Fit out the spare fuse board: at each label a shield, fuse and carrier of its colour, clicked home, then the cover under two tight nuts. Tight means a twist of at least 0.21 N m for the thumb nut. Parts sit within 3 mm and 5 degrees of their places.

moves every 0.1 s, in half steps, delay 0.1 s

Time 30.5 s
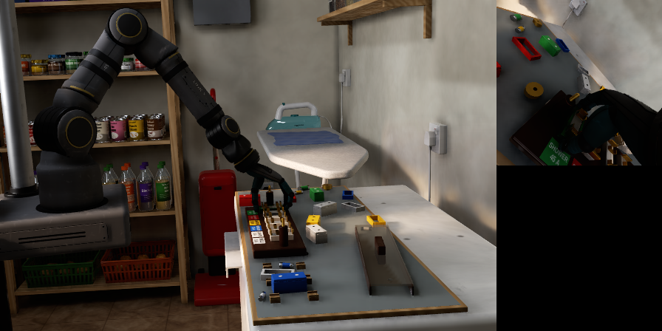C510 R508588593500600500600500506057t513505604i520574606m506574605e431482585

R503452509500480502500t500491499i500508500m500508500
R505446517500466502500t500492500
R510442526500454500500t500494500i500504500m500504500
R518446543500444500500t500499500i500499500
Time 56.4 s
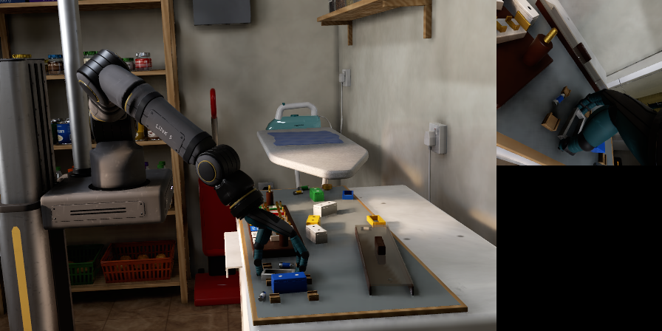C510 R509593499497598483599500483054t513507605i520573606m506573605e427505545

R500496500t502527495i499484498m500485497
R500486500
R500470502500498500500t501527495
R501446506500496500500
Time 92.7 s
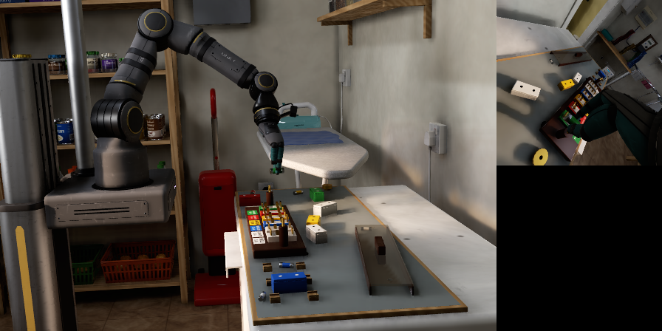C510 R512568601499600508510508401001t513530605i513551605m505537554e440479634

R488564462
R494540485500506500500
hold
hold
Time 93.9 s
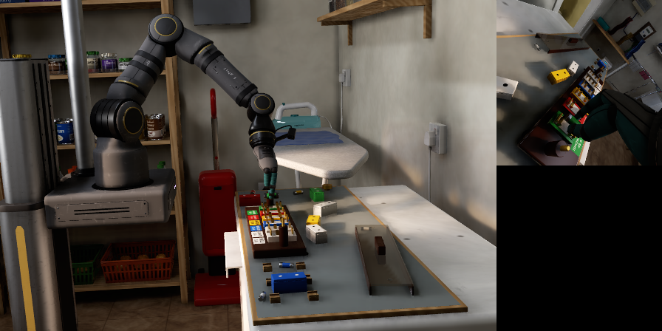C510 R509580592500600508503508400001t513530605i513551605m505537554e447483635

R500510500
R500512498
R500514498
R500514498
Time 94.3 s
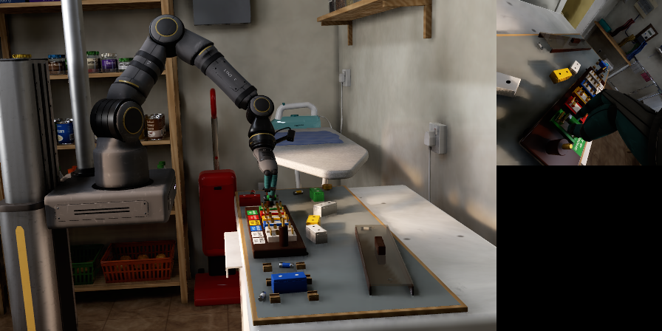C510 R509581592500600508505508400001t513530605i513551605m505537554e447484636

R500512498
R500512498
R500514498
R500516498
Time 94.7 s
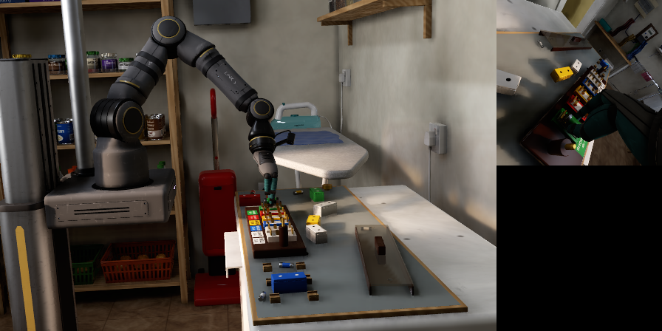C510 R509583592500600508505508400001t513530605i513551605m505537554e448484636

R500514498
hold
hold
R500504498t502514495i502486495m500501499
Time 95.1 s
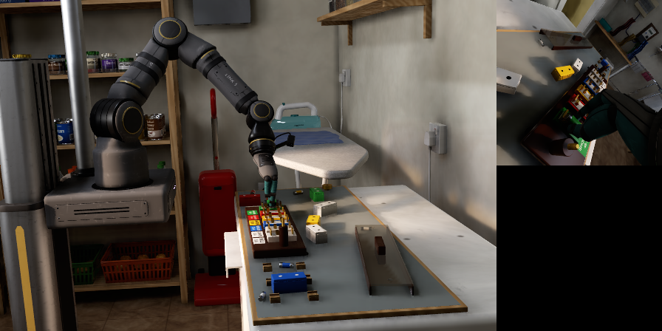C510 R509585592500600508505508400001t513530605i513550605m505537553e449485636

R500500498t501506498i501494498
R500498498t500499500i500501500m500499500
R500494500t500499500m500499501
R500478500500496500500t500499500i500502500
R502454502500488500500t500499500
R499418518498468500500i500501500
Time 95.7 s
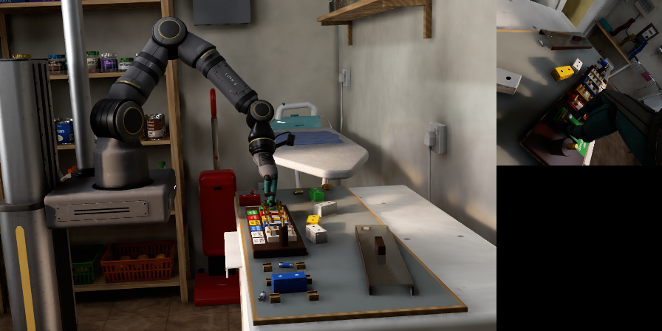C510 R508584592500600508506508400004t513528605i513553605m506537554e448485636

R494392540496450499500t500498500m500500502
R486394581496434499500t500498500i500499500m500500504
R478412616496426499500i500499500m500500503e389442434
R475446648496420499500m500498504
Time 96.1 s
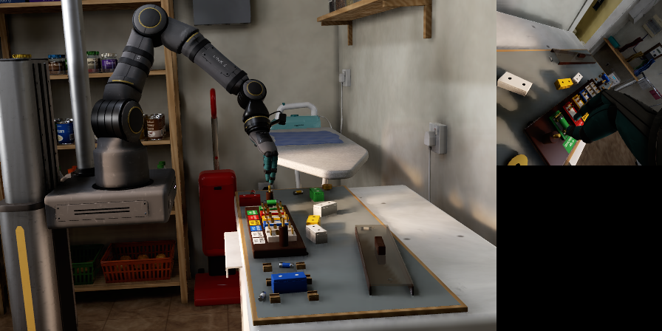C510 R508569598499600507528507404006t513526605i513553605m506537555e435475630

R473472664496418499500m500500505
R470490671496418499500
R469500673496420497500
R470518671498420498500
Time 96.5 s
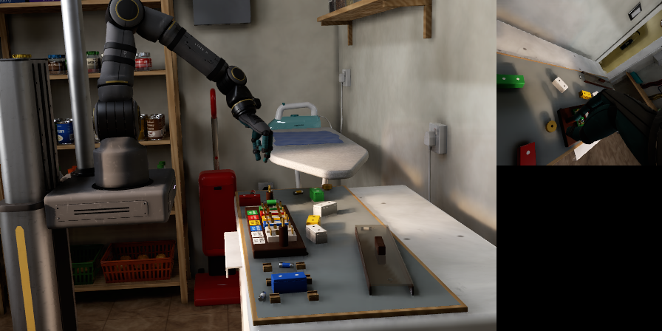C510 R504562622497600503566504425006t513526605i513553605m506536561e423470622

R473540664499420496500m500500501
R477576636499420496500
R482602604501424496500i500501500
R488608563500436498500
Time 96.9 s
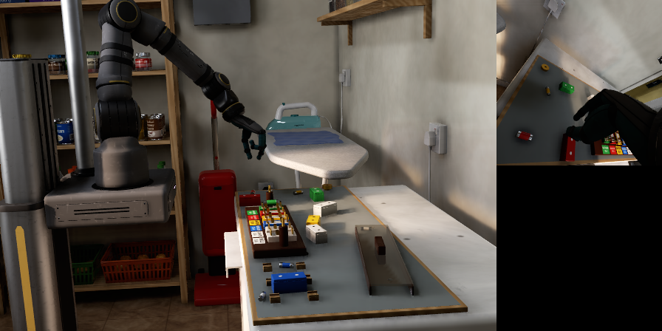C510 R499567649499600500592501461006t513526605i513552605m506536562e419472628

R493594531502452498500
R498562510502470500500
R500532500
hold
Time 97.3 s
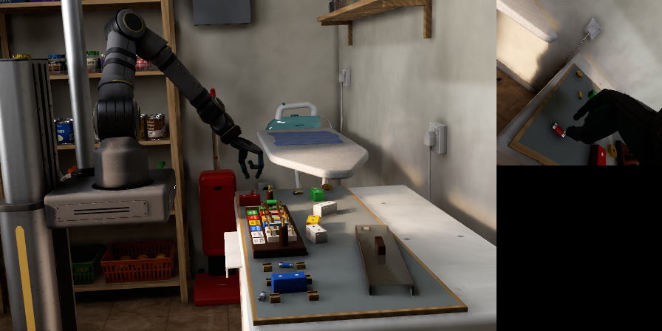C510 R498582657500600499600500490007t513526605i513553605m506536562e419479641

hold
hold
R502500498
hold
R500510498t500496500i500504500
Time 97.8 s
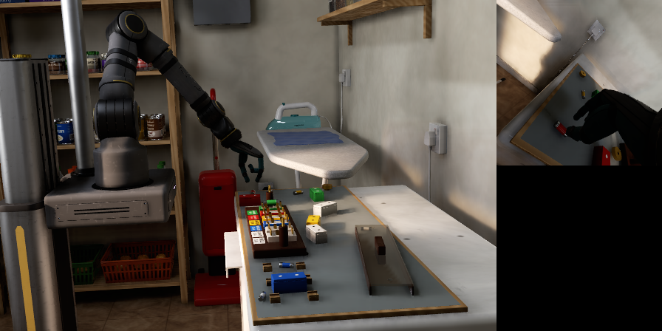C510 R497584657500600500600500493007t513526605i513553605m506536562e420479642

R500526498
R500542498
R500552498
R500546498
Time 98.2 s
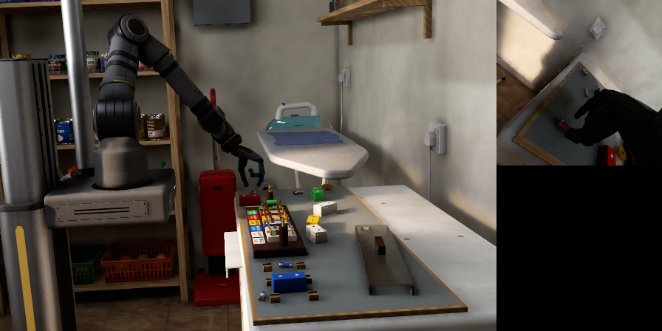C510 R497588657500600500600500493012t512522605i513557605m506536562e420482645

R500530498
hold
hold
hold
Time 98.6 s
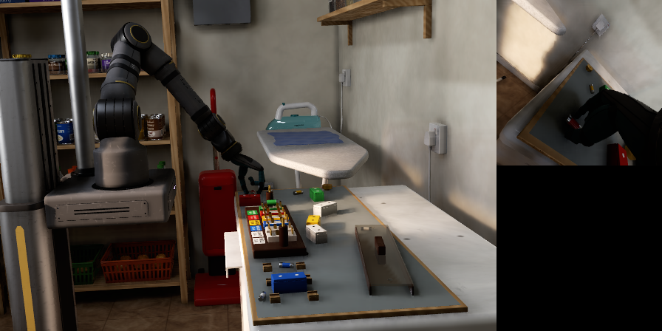C510 R497593657500600500600500493012t512522605i513557605m506536562e420486650

Rt500504500i499497500
Rt500507500i500495500
hold
Rt500506500i500494500
Rt500506500i500494500
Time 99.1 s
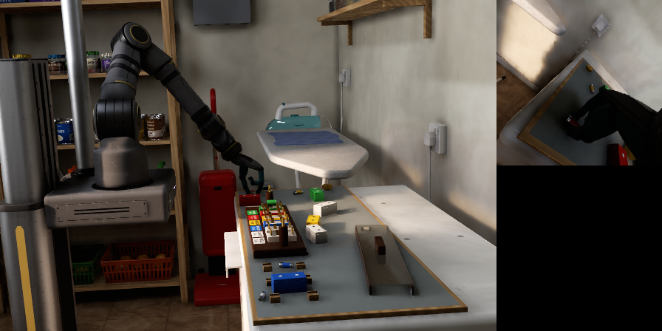C510 R497593657500600500600500493005t513527605i513554606m506536562e420486650

Ri500494500
Rt500501499
Rt501507497i502491497m500500499
Rt502513495i503485494m500500497
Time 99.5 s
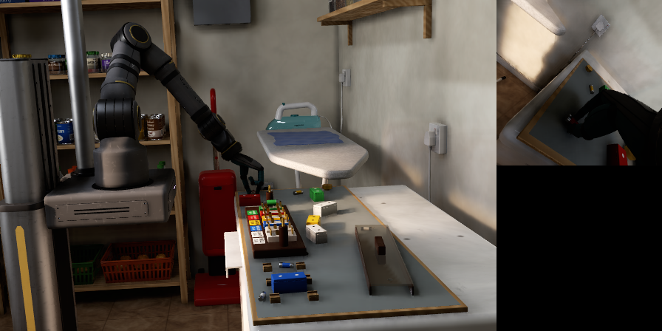C510 R497593657500600500600500493002t512529605i513552607m506536562e420486650

R500498498t502517493i503482492
R500492498m500500497
R502476498500504500500t502517494i503484494m500500497
R503458496500510500500
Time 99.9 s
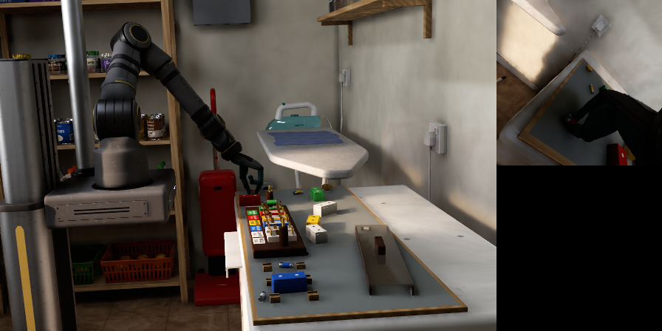C510 R497592657500600500600500493000t513530604i513550605m506537559e420486650

R504426486500526500500m500500497
R507400471500544500500
R510392437500558500500
R515400403500568500500i501483493m500500498
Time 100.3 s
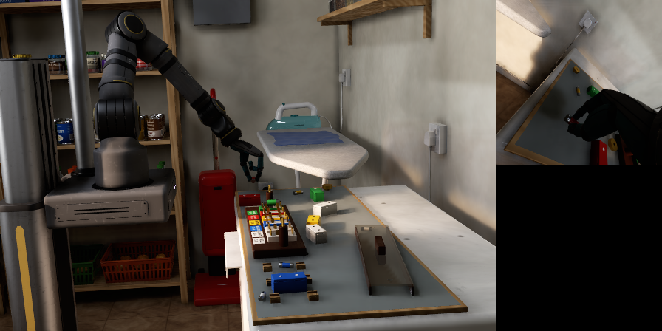C510 R498580655500600500597500478000t512531604i515550606m506537556e419480642

R518428371500572500500
R523456352500574502500
R525480340500574502500t503516494m500501498
R525492336500574502500
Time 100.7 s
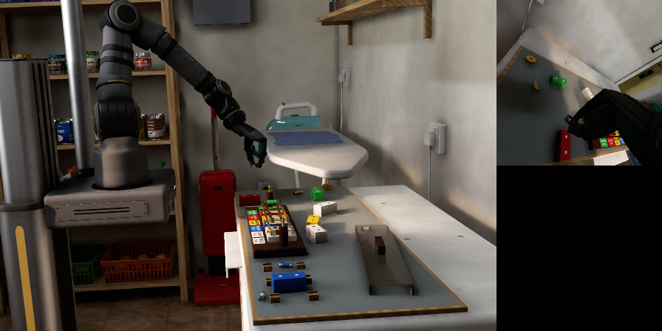C510 R501569635500600501582500442000t512531604i513550606m506537554e419473631

R526498334498574500500
R526500334498574500500
R526504334498574500500
R525512338500574500500
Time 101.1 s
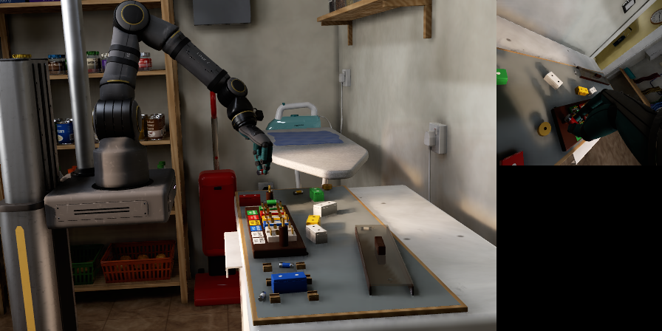C510 R505569609500600501552501415000t513531604i513550606m506538553e425474632

R523528350500570500500
R520546370498564500500
R514558407498552500500
R509558445498540500500
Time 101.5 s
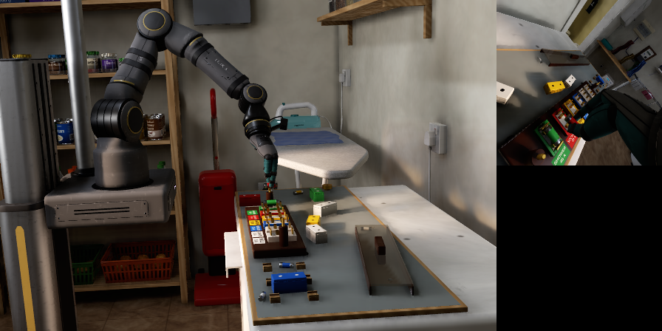C510 R509573586500600500516500401000t513531604i513550606m506538553e440479634

R504542474
R500522490500512498500
hold
hold
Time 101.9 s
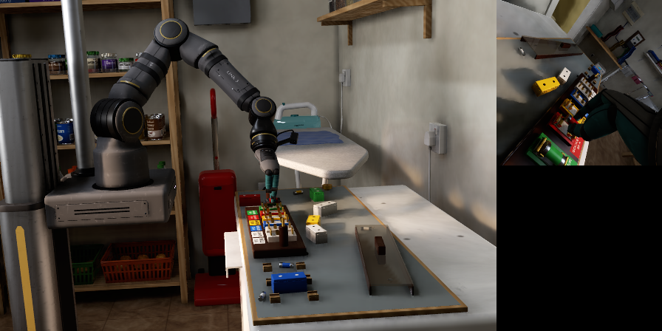C510 R509580581500600500502500400000t513531604i513550606m506538553e450486636

R500500498
hold
R500500498500498500500
R500502500500496500500
R500504500
R500508500
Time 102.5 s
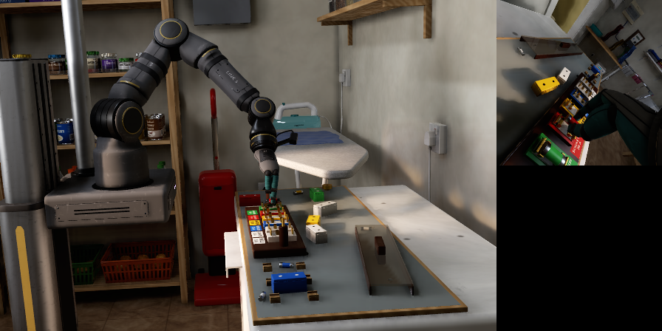C510 R509580581501600500503500400000t513531604i513550606m506538553e450486636

R500510500500498500500
R500512500
R502512498
R502512498
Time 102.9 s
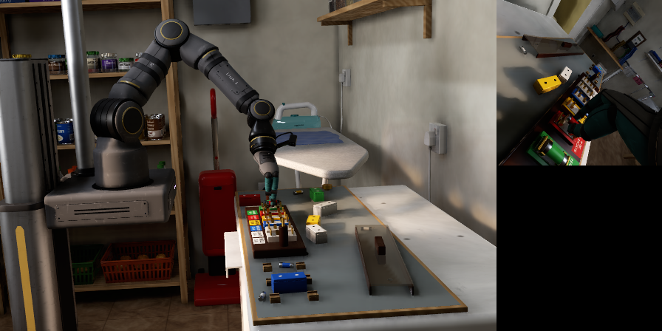C510 R509582581501600500504500400000t513531604i513550606m506538553e451486637

R502512498
R500512498
R500516498
R500516498
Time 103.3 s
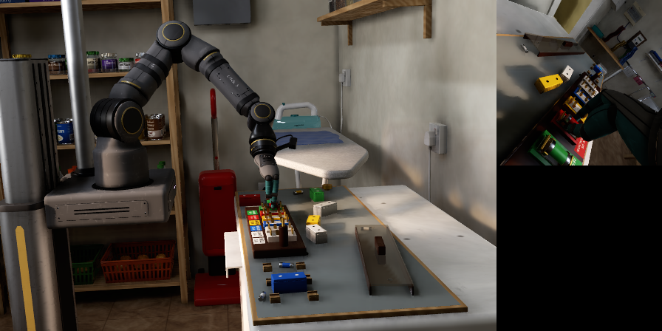C510 R509583581501600500504500400001t513530604i513550605m506538553e452487637

R500516498
hold
hold
hold
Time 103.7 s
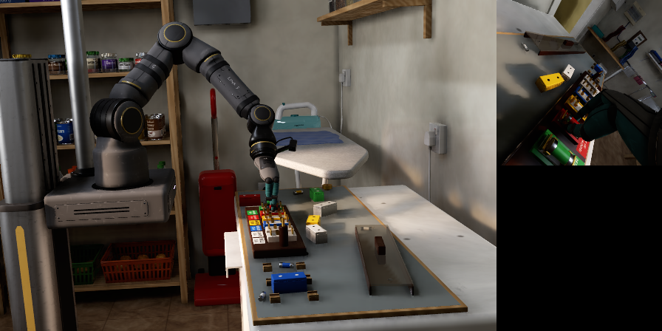C510 R509584581501600500504500400001t513530605i513549605m506538553e452488637

hold
Rt503517494i503485494
Rt502513496i502489496
R500502498t500504499i500496499
R500500498t500499500i499501500
R500498498i499501500
R500494498t500498500i500502500
R500478498t500498500i500502500
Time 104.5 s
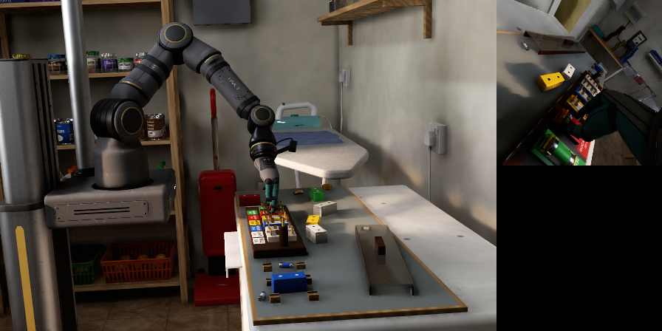C510 R509585581501600500504500400003t513528605i513551606m506538553e452488637

R501456492500502500500t500494500i500506500m500500501
R503428470500506500500m500500502
R503408440500510500500i500504500m500499506
R506416398500514500500m500500505
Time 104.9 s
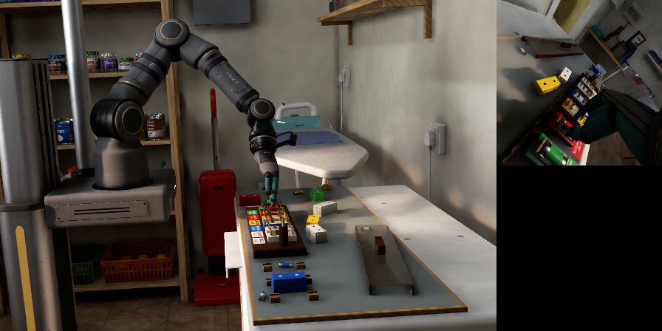C510 R509579580501600500503500400010t513524605i513555606m506538554e450485636

R505438361500516502500m499500505
R507466337500516502500m499500504
R506484327500516502500m500499503
R507494323500516500500m500500503
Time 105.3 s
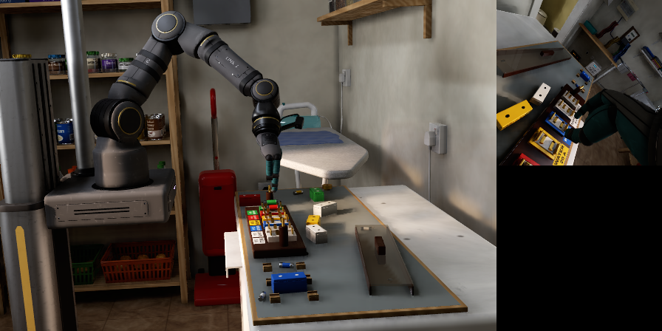C510 R510568562500600500495500400012t513522605i513557606m505537560e453482627

R507500323500516500500
R507510325498516498500m500500501
R506524329498516498500
R505552347498514498500
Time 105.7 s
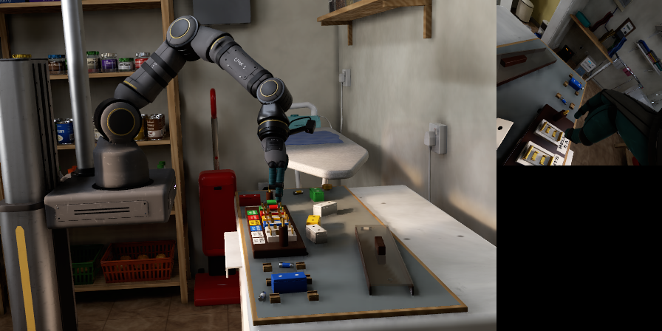C510 R511567534499600501486501401012t513522605i513557606m505537562e464487612

R505580373500514500500
R503592415500512500500
R501584454
R501558482498506498500
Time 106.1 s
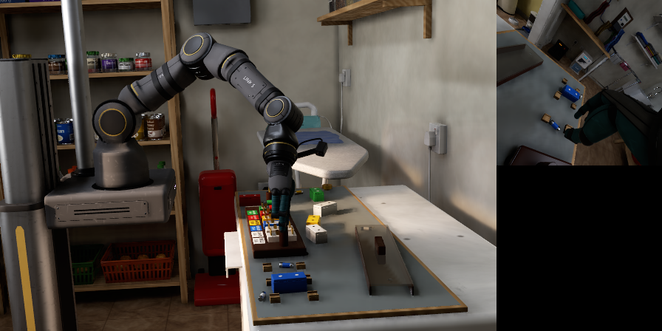C510 R512577512499600501478500402012t513522605i513557606m505536562e473499596

hold
hold
hold
hold
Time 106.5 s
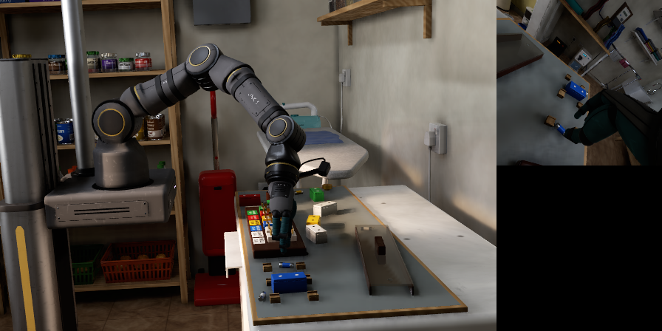C510 R512584509500600500476500403012t513522605i513557606m505536562e476504594

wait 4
R500500502
hold
hold
hold
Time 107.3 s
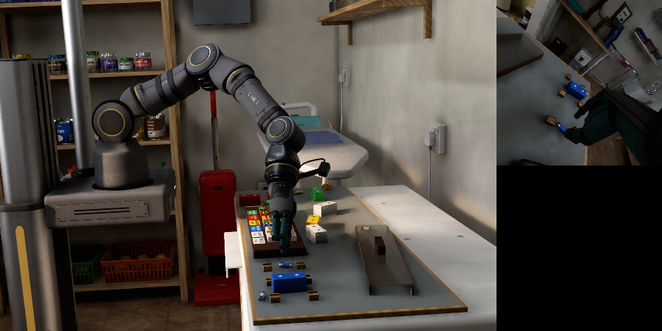C510 R512585510500600500476500403012t513522605i513557606m505536562e476504594

hold
Rt500497501i499504501
Rt500487501i499515501
Rt499476500i499525500
Rt500472498i500526498
Rt500478497i501519497
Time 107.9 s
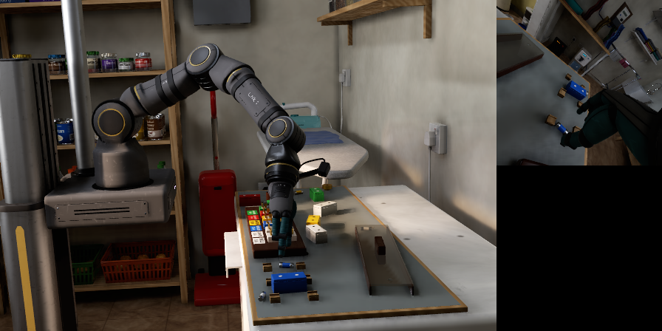C510 R512585510500600500476500403036t512507606i512575607m505536562e476504594

hold
hold
hold
hold
hold
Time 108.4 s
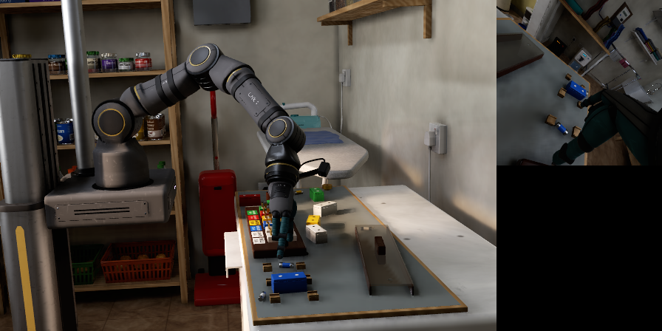C510 R512585510500600500476500403060t513490603i513589604m505536562e476504594

R500502500t500508501i500497501
Rt500511497i499491500
Rt500515492i500489496
R502502498t500513487i500489491
R502504498t500511489i500489487
R500506500t500511493i500490490
